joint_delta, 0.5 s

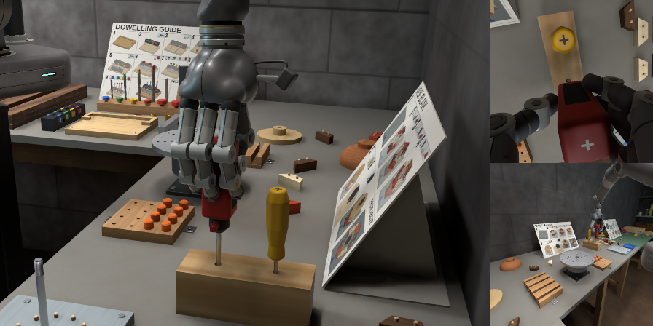R joints -15 53 -33 66 5 71 42, 778 -57 202, 10 -8 -99, 20 -97 10, 38, tips 0 -26 175, 30 22 177, 0 35 180, -30 21 177. Torso joints 785. Camera 1241 -630 478, -57 76 -33, 80 61 3

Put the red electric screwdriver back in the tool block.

R502518508512518464509485t500507498i500502501m500487498r500502500
